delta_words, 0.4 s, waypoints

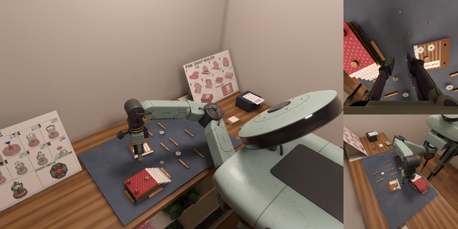R -143 782 749, 1 100 -2, -22 2 98, 30. Base. Camera 1685, 0 60 80, 100 -1 0

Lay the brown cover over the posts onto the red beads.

R left 2 down 20 away 84 ccw 14 B500500500
